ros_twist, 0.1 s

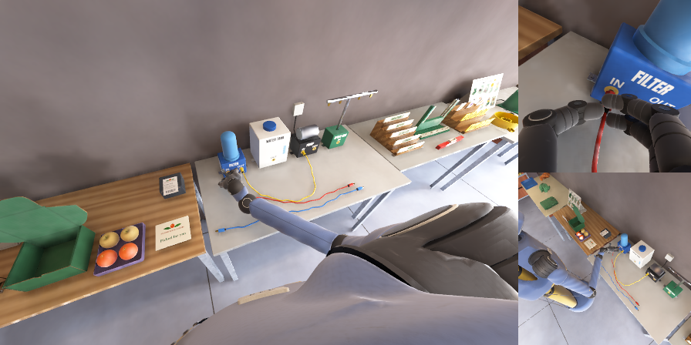R 829 -150 53, 80 -5 -60, 16 -94 29, 0, tips 0 -12 159, 15 5 160, -15 13 160. Base. Head -24 49. Camera 125 -36 890, 60 -26 -76, -41 -91 0

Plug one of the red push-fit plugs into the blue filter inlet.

twist: {linear: {x: 0.012, y: -0.006, z: 0.000}, angular: {x: 0.00, y: 0.00, z: 0.00}}
gripper: {position: 0.000}
thumb: {thumb_x: 0.000, thumb_y: 0.048, thumb_z: -0.031}
index: {index_x: 0.000, index_y: -0.035, index_z: -0.022}
middle: {middle_x: 0.000, middle_y: -0.031, middle_z: -0.023}
cmd_vel: {linear: {x: 0.000, y: 0.000}, angular: {z: 0.00}}
head: {pan: 0.00, tilt: 0.00}
